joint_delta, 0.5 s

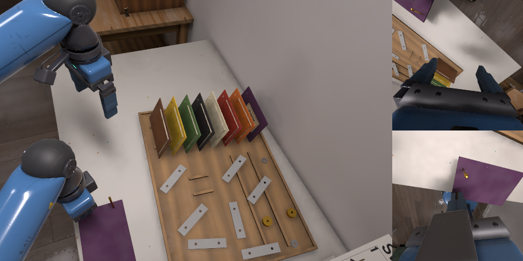R joints -26 12 87 -1 -98 30, 474 -27 120, 2 -2 -100, -7 -100 1, 4. L joints -12 38 73 0 -111 12, 630 101 271, 0 0 -100, 0 100 0, 94. Torso joints 832. Base. Camera 437 -307 758, 49 33 -81, 68 -73 11

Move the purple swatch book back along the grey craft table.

R433537509470458585496 L499500502499499501500
